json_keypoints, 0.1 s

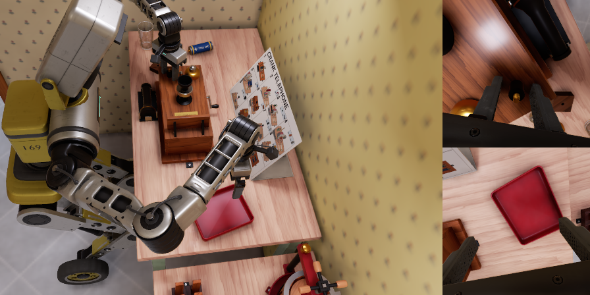R 460 -221 922, 0 0 -100, 0 -100 0, 110. L 325 229 866, 0 0 -100, -66 75 0, 38. Base. Camera 253 -725 1844, 17 54 -83, 98 -16 10
{"right": {"points": [460.0, -221.2, 1041.9, 460.1, -156.2, 921.9, 460.0, -286.2, 921.9]}, "left": {"points": [325.1, 229.2, 986.0, 305.6, 250.7, 866.1, 343.9, 207.5, 866.0]}, "base": [0.0, 0.0, 0.000]}

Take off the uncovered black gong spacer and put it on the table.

{"right": {"points": [460.1, -221.1, 1041.8, 460.2, -156.1, 921.8, 460.1, -286.1, 921.8]}, "left": {"points": [324.2, 229.7, 986.0, 318.1, 236.7, 866.0, 331.4, 221.7, 866.1]}}
